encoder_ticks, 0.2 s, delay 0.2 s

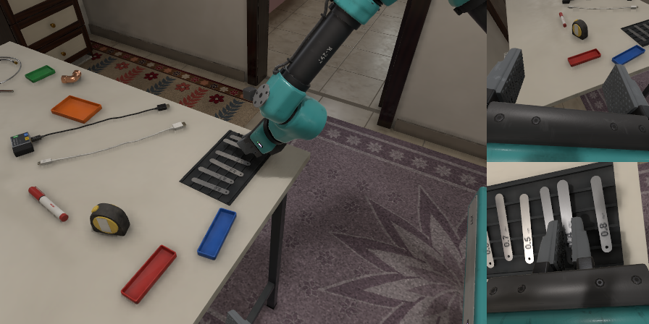R joints -11 48 104 61 -31 123, 679 -140 45, 70 -8 -71, -13 -99 -2, 12. L joints 38 19 123 105 60 2, 512 382 220, 89 -44 -12, -45 -84 -30, 94. Camera 389 517 694, 30 -65 -70, -92 -40 -2
1922,2598,3228,2742,1699,3443,12,2476,2263,3451,3240,2727,2070,94

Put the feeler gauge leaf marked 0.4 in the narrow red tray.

1898,2564,3223,2671,1835,3421,0,2476,2263,3451,3240,2727,2070,94
